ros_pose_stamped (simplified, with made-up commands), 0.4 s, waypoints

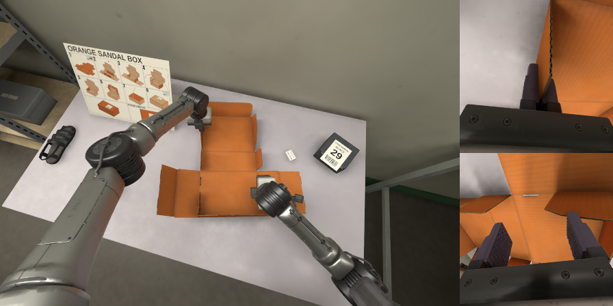R 350 -115 108, 34 0 -94, -94 -2 -34, 74. L 626 120 64, -5 0 -100, 2 -100 0, 1. Base. Head 0 69. Camera 216 0 804, 36 0 -93, 0 -100 0
right_pose: {position: {x: 0.3503, y: -0.1147, z: 0.1085}, orientation: {x: -0.704, y: 0.689, z: -0.122, w: 0.121}}
right_gripper: {position: 0.0742}
left_pose: {position: {x: 0.6255, y: 0.1199, z: 0.0640}, orientation: {x: 1.000, y: 0.011, z: -0.023, w: 0.001}}
left_gripper: {position: 0.0015}
base: {forward: 0.0000, left: 0.0000, turn_left: 0.000}
head: {pan: 0.000, tilt: 1.200}

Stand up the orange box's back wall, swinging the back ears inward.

right_pose: {position: {x: 0.3495, y: -0.1145, z: 0.1056}, orientation: {x: -0.703, y: 0.689, z: -0.124, w: 0.123}}
right_gripper: {position: 0.0744}
left_pose: {position: {x: 0.5998, y: 0.1188, z: 0.0798}, orientation: {x: 0.989, y: 0.011, z: -0.151, w: 0.001}}
left_gripper: {position: 0.0000}
head: {pan: -0.002, tilt: 1.199}
